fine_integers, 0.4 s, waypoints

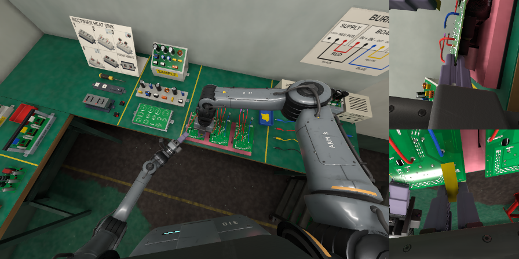R 408 -74 107, -25 10 -96, -38 -93 0, 14. L 435 14 57, 62 -79 0, 0 0 -100, 2. Base. Camera 212 -7 817, 31 -4 -95, -14 -99 0
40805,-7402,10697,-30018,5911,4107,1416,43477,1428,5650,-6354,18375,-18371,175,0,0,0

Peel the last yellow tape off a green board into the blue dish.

43326,-19882,10960,-30065,5930,4119,16,43417,1364,5687,-6236,18461,-18463,0,30,-19,0
